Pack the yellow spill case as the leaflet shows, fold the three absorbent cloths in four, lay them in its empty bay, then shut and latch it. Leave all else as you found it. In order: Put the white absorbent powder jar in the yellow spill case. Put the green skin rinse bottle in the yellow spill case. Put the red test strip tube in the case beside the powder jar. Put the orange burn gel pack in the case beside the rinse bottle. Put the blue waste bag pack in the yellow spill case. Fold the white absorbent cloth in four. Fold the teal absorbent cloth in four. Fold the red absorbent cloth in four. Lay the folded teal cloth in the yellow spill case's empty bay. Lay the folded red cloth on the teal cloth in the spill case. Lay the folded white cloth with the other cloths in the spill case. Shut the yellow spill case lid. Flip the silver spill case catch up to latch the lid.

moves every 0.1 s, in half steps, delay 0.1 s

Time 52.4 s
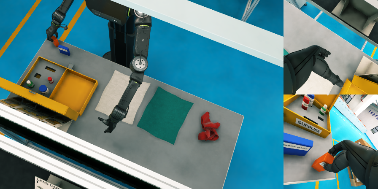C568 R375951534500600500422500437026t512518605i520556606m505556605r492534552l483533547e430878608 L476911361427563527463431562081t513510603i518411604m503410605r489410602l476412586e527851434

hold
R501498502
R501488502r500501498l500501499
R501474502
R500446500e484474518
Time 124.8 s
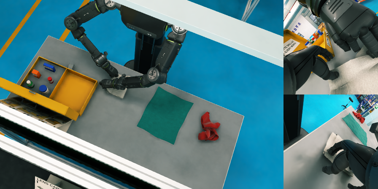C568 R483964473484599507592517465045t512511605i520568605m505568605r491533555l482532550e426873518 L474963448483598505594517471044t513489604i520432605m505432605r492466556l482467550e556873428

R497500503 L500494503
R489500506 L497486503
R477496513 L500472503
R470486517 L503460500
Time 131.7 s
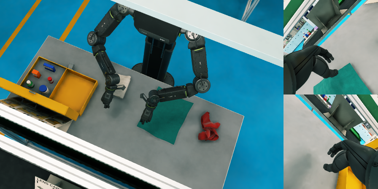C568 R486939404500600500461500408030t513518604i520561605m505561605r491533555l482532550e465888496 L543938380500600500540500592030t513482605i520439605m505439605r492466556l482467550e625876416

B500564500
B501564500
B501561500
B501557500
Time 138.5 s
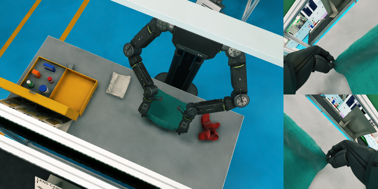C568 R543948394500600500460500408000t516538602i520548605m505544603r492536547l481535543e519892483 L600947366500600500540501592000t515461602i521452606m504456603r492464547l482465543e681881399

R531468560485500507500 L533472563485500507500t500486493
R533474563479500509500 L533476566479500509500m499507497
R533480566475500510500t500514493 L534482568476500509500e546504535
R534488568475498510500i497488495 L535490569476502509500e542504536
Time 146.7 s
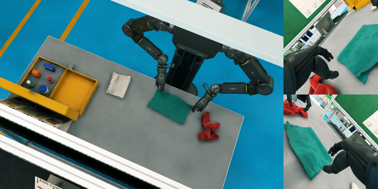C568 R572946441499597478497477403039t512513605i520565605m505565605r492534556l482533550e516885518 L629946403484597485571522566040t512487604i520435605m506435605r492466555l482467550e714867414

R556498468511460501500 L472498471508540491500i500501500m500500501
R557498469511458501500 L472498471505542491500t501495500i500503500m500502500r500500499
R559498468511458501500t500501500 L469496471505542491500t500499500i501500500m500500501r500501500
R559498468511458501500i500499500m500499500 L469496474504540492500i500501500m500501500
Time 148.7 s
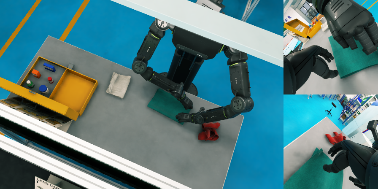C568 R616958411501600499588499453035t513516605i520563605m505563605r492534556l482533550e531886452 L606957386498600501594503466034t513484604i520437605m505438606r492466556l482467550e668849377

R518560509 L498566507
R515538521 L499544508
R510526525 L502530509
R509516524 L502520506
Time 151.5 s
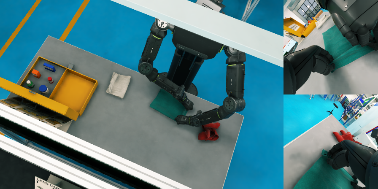C568 R621970414502600499589498454001t512536601i519550604m505549603r492534548l482533544e540891454 L606970387498600501593502463001t514464601i519450604m505451603r492466549l482466544e662862382

Rt502511496i499491498r499501499 Lt500489496i499509497m500507497
Rl500501499 Lr499499499
Ri499491497m500493497
Rt502512495i499490497r500501499 Lm499508497
R497500505m500492497 L500498503r500499499
R494492505 L497492503
R489480509t502513495 L492478506t500488495i499510497
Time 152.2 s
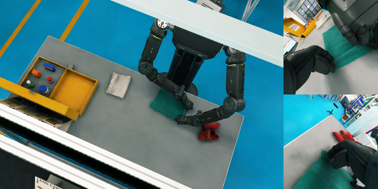C568 R620969414502600499589498454000t512536602i520549605m505548604r492536547l482535543e540891454 L606970387498600501593502463000t514464602i519450605m505452604r491464547l482465543e662862382

R485466510 L486466508
R482458512i498492497m499492497 L480456511
R479454515t502514494i498492497e459480500 L477454513t500487495m500508497
R474454516 L474454516i498510496
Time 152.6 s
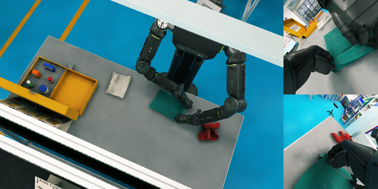C568 R618965415501600499589498454000t512536602i520547605m505547604r492536547l482535543e536890455 L604965388498600501593502464000t514464602i520451605m505453604r492464547l482465543e662858380

R473456517i498491497m500491496 L473456517
R468460518 L471458518t500486494i498511496m499508496
R467462519t503515494 L467460519
R465464520 L465462520
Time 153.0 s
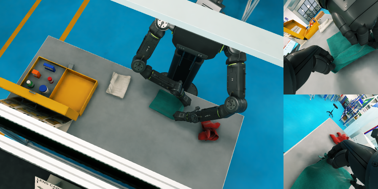C568 R614958417501600499589498454000t512536602i519546605m506547605r492536547l482535543e530887455 L599958391498600501593502464000t514464602i520450605m506453605r492464547l482465543e661853378

R465466520 L464466522
R469474520t503516493i498491496m498490495 L470474517
R479482515 L477482513
R488490510 L486490508
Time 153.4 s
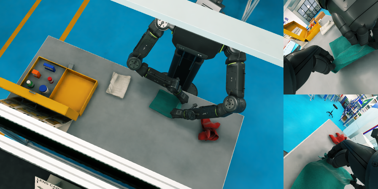C568 R609953420501600499589498454000t512537603i519547605m505547605r492536547l482535543e523885458 L594953393498600501593502464000t514464602i520450605m505453605r492464547l482465543e657849377

Ri499490496 L494494505
hold
hold
hold
R495496504499500498500 L497496505
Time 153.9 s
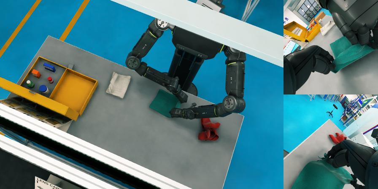C568 R607952421501600499589499454000t512536603i520545605m504547605r492536547l482535543e521884459 L593952394498600501593502464000t514464602i520450605m505453605r492464547l482465543e656848377

R491492508 L489492509499500498500
R479484515498500494500 L477484516497500497500
R466478522497502493500 L466478522498500494500
R457478527495502491500 L457478530497500493500
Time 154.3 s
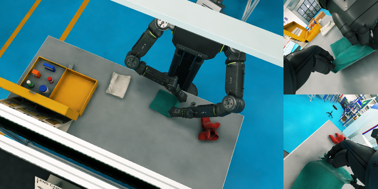C568 R606951422503600498589497454000t512536603i520545605m504547605r492536547l482535543e519884460 L591951395499600501593501463000t514464602i520450605m505453605r492464547l482465543e655847377

R453480531495502491500 L452480533497500493500
R451488532494502489500 L451488535495500491500
R451494532494502489500 L450494533495500491500
R451504532494502489500 L450502533495500491500
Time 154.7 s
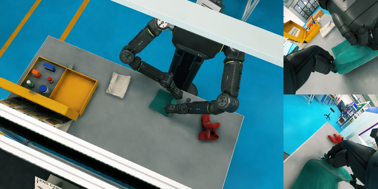C568 R598948426508600495588491453000t512536603i520545605m504547605r492536547l482535543e512881467 L584948400504600499593496464000t514464602i520450605m505453605r492464547l482465543e646844377

R452512533494502489500 L450510533497500493500
R453522531494502489500 L451518532497502493500
R457528530494502489500 L453524531497502493500
R459534528494502489500 L456530528495502491500e425516535
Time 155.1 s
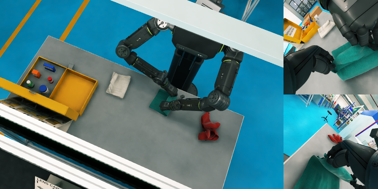C568 R591950430514599492586484452000t512536603i520545605m504547605r492536547l482535543e506878475 L576950404508600497593491463000t514464602i520450605m505453605r492464547l482465543e634843380

R463536527495502491500 L459534525495502491500e432524537
R465540523495502491500 L463540525495502491500e445534537
R468544521495502491500 L466542522495502491500e455542536
R474548519495502491500 L472548520495502491500e465548536
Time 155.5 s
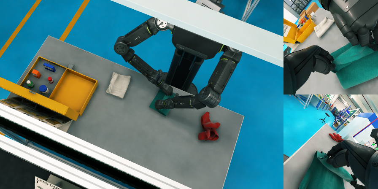C568 R585956434519598489585478452000t512536603i520545605m504547605r492536547l482535543e504877480 L569956408514599494592485462000t514464602i520450605m505454605r492464547l482465543e623847385

R480550516497502493500 L477548516495502491500e472550535
R486542511496502495500 L483542514498502494500m499508496e483546529
R491530508497502497500 L489530509499502496500e491536520
R497518505 L495518507
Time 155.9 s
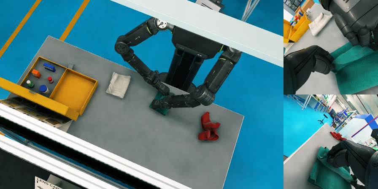C568 R581963436523596487583473452000t512536603i520545605m504547605r492536547l482535543e504878482 L565963411518598492590480462000t514465602i520451605m505454605r492464547l482465543e618854391

hold
hold
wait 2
L504498502
hold
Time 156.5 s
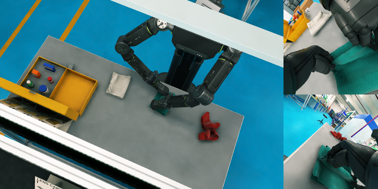C568 R581965436523596486583473451000t512536603i520545605m504547605r492536547l482535543e505879483 L565965411519598492590480461000t514465602i520451605m504454605r492464547l482465543e618857392

hold
R504498502
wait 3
R504498502499500498500t503513494i498493497m500492496r500500501l500500501 L504496502t500488495i499510496m500507496r500500501
R503496500t502506498i498497499m500496498r500499503 L504494502t499496498i499505498m501502498r500502502l500500502e507504497
R500492503t501491501i499507500m501506500r500498507l500499504 L500492503t499510502i500495500m501492500r500501505l501502506e512506496
R495490504t501493501i500504500m501503500r500499505l501498506 L495490507t498508502i500498500m501495501r500501507e512508496
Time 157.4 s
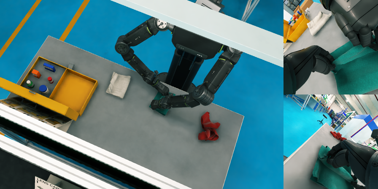C568 R581964437524596486583472451000t512536603i520546605m505547605r492535549l482535544e505879483 L565965411519598492590480461001t514465602i520451605m505453604r492465548l482465544e618857392

R488490507t501486501i500510500m501509500 L488490510t498515502i500491500m500489501r500501506l500501503e507510499
R480492511t500485501i500512501m500512501r500500502 L482492512t499515501i500488500m500488501l500500501e499512506
R476494512t500483500i500516500m500516500 L477494513t500517500i500484500m500484500r500500502l500500501e499516508
R474498513t500485500i500514500m500514500r500500502l500500501 L476496514t500513500i500487500m500488500e499518511
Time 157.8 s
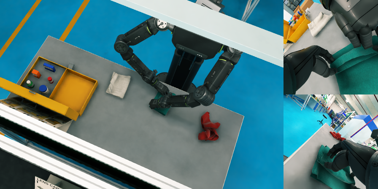C568 R579963438524596486583472451024t512521604i520558605m505558605r492534554l482533549e503878483 L562963412519598492590480461028t512481605i520440605m505440605r492467555l482467548e619858392

R482498509m500509500 L483498511l500500502
Rr500500501 Li500497500l500500501
hold
hold
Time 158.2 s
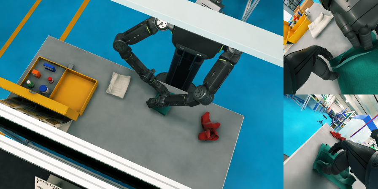C568 R576963439524596486583472451047t512509604i520569605m505569605r492534555l482533550e502875484 L559963413519598492590479461048t512491605i520430605m506431605r492466556l482467550e619860393

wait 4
L504498502
hold
L506498501
hold
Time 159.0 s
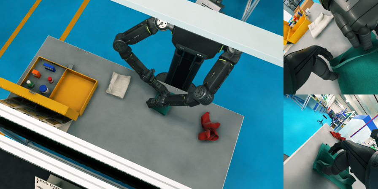C568 R576963439524596486583472451048t512509604i520569605m505569605r492534555l482533550e501875484 L559963413519598492590480461048t512491605i520430605m506431605r492466556l482467550e619860393

L504498502
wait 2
R512502498506500511500t500502500m500499500 L508500501503500510500t500499500e524512491
R519502498512500521500 L516500500508498519500t500498500i500502500m500502500e550524483
R523502497517500530500t500506500i500497500m500497499 L519502498511498527500t501494500i500503500r500500499e570536479
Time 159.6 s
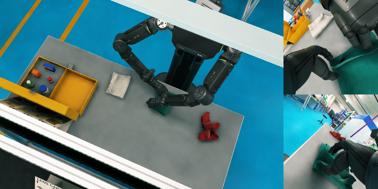C568 R576963439523596486583473451048t512509604i520569605m505569605r492534555l482533550e502875484 L560963413518598493590480461048t512491605i520430605m506431605r492466556l482467550e620860393

R520502496520500535500t500501500i500498500m500499500 L519502498513496528500t500498500i500502500r500501500e576542482
R513500497520500535500i500499500 L514502499512496531500r500501500e569540490
R504500499519498536500 L508500504512496531500r500500501e557536495
R498500501519498536500 L501500507512498531500t500501500r500499500e562548507
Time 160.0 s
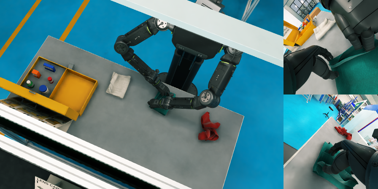C568 R578964438507600496586492450043t512512604i520567605m505568605r492534555l482533550e504878481 L561964413504600499592496462043t512488605i520433605m505433605r492467555l482467550e631866390

R493502503519496533500 L495498509511498530500
R485500510514498524500 L486498511508498522500
R476500514 L479498515504498515500
R468500521 L471498518
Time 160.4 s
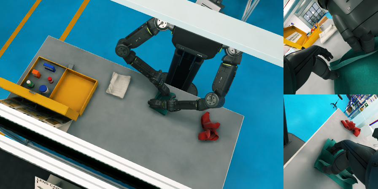C568 R576964439489599506586512451044t512511604i520568605m505568605r492534555l482533550e505878476 L560964414489599506592513464044t512489605i520433605m505433605r492466556l482467550e640874392

R462502523 L466500522
R459500523 L464500522e476516522
R459500523 L465500523e479520525
R461498521 L466498522e481522528
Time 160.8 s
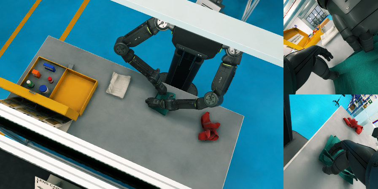C568 R571964442487599507586515451044t512511604i520568605m505568605r492534555l482533550e503875479 L555964417486599506592516464044t512489605i520433605m505433605r492466556l482467550e638877395

R462498523 L468494521e483520527
R465494520 L469492520
R469492520 L471490518
R479492512 L482492512
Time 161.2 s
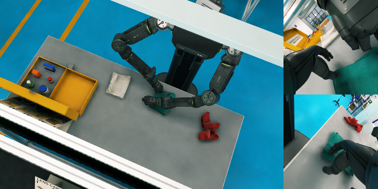C568 R564964445487599507586515451044t512511604i520568605m505568605r492534555l482533550e499872482 L549964420486599506592516464044t512489605i520433605m505433605r492466556l482467550e635880399

R491494508
hold
hold
hold
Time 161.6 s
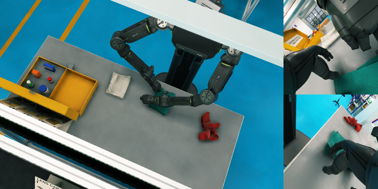C568 R561963447487599507586515451044t512511604i520568605m505568605r492534555l482533550e498870484 L547963421486599506592516464044t512489605i520433605m505433605r492466556l482467550e633880400

hold
R500488503 L501484502e507500497
R497472503 L502468499e517498489
R497444503 L504438489500496500500e530486473
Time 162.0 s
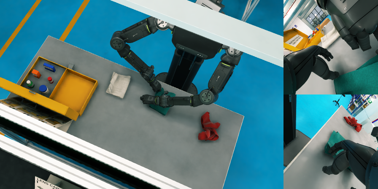C568 R561963447487599507586515451044t512511604i520568605m505568605r492534555l482533550e498869484 L546963421486599506592516464044t512489605i520433605m505433605r492466556l482467550e633880400

R497420500499504498500 L509414480499492498500e541478462
R494414492496512495500 L526412466499482493500e559480462
R493420482494522492500 L543424455498472488500
R493438475491530489500 L557444446497464487500
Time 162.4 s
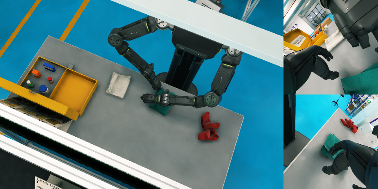C568 R560953447488599507585514450044t512511604i520568605m505568605r492534555l482533550e494864487 L547952419487599506593515467044t512489605i520433605m505433605r492466556l482467550e639878395

R493456472490534488500 L563460444496460485500
R495472471490534488500 L564474443496458485500
R496482470490534488500 L564484446496460485500
R498488476491528489500 L554492456497466487500
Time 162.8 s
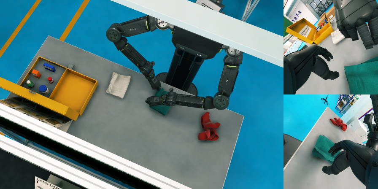C568 R559945442495600504576507436044t512511604i520568605m505568605r492534555l482533550e492861493 L556944410493600502599507486044t512489605i520433605m505433605r492466556l482467550e652879393

R499494483492522493500 L542496469497476490500
R500498490 L525498483498486494500
hold
hold
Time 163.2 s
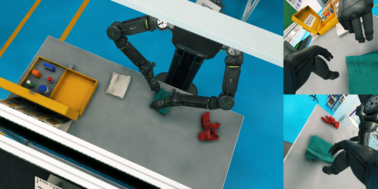C568 R559943439499600500567501426044t512511604i520568605m505568605r492534555l482533550e493862497 L564944404499600500600501502044t512489605i520433605m505433605r492466556l482467550e659880393

R503498500
hold
hold
R509498495500504500500 L516498500500496500500
R515496490499510498500t500501500 L532496495500490500500t500499500m500501500
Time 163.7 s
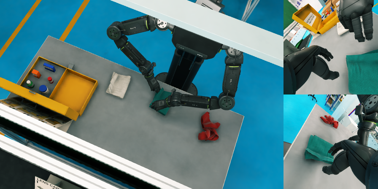C568 R559943439500600500566500425044t512511604i520568605m505568605r492534555l482533550e493862497 L564944404500600500600500503044t512489605i520433605m505433605r492466556l482467550e659880393

R532494479499520498500t501506500i500497500m500497500r500500499 L562494488500478503500i500501500
R546492471497530500500t500502500i500498500m500498500r500499500e525548490 L591492483498468504500i500501500
R558490463494536499500t500505500i500497500m500497500 L612492479498462504500t500495500i500503500m500502500r500500499
R561490461494540499500t500499500i501500500m500499500r500500501 L622490476498458504500t500498500i500502500r500501500
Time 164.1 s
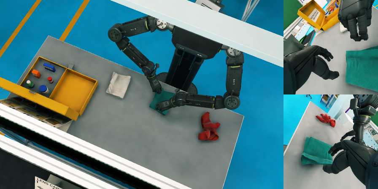C568 R563943435500600499558499419039t513514604i520566605m505566605r492534555l482533550e495866496 L573943402499600500599501514042t512488605i520433605m505433605r492466555l482467550e667881395

R561490458493542498500i500499500 L625490476498458504500t500495499i500502500m500503499e620490537
R560490457493542498500t500499500 L624490475498456504500t500500499i501500500m500501500e617482539
R560488457494542499500 L624490475498456504500t500501500i500501500e614474542
R561488458494542499500t500501500i500499500m500499500 L624490475498456504500t500501500i499500500r500499500e608468544
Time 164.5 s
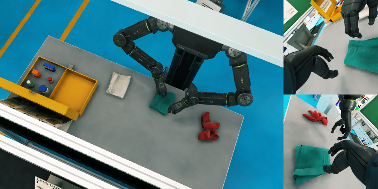C568 R573942428501600496539496408038t513514604i520565605m505565605r492534556l482533550e502877494 L592941397496600498593504537036t513484604i520435605m505436605r492467556l482467550e686880400

R561488458494542499500t500504500i500498500m500497500r500500499 L625490476498458504500i500501500m500501500
R560488459493542498500t500502500m500498500r500500499 L623490478498458504500t500499500i500502500
R560490459494542499500t500505500i500497500m500497500 L623490478497458503500t500496500m500503500
R558490461494540499500t500500501i500499500m500499500r500500501e583556469 L619490479497458503500t500499500m500501500
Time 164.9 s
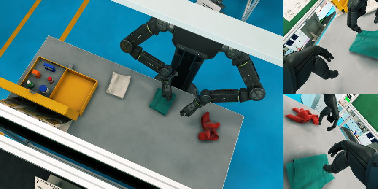C568 R582940421500600494517494402034t513516604i520563605m505563605r492534555l482533550e513888490 L612940393494600497582507557036t512485604i520436605m505436605r492466555l482467550e703875407

R549492468496532498500t500499500m500501500r500500501 L597492483497466503500t500496500i500502500m500502500
R535492477496524498500m500501500 L571494486497474503500t500501500i500501500m500499500
R520494486 L541496493
Li500499500m500499500
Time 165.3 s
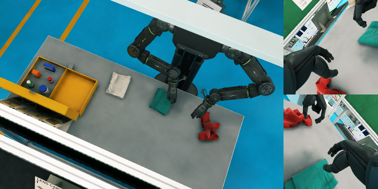C568 R589939416500600492500492400034t513516604i520562605m505563605r492534556l482533550e525896486 L627939390493600494570509571032t513483604i520438605m505438605r492466555l482467550e714867413

hold
R500500503500502500500
hold
hold
hold
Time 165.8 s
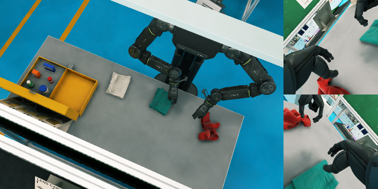C568 R590938416500600491497491400034t513516604i520562605m505563605r492534556l482533550e527897485 L628939390494600494569509572034t512484604i520437605m505437605r492466555l482467550e716866414

hold
R497500503 L497500503
R495500504 L495500504
hold
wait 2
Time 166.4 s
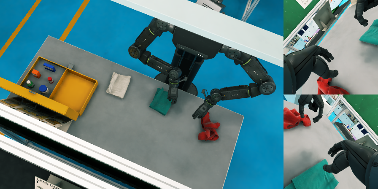C568 R590939416500600492497492400034t513516604i520562605m505563605r492534556l482533550e527897485 L628939390494600494569509572034t512484604i520437605m505437605r492466555l482467550e715866414

hold
B499502500
B498510500
B495522499
R506498501 B493535499
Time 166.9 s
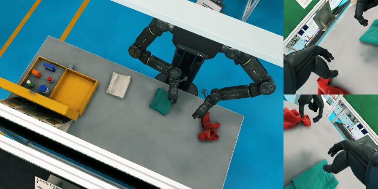C568 R590939416500600491497491400034t513516604i520562605m505563605r492534556l482533550e528897485 L628939390494600493569509572034t512484604i520437605m505437605r492466555l482467550e717866414

B490544499
B489551499
B488556498
B488559498
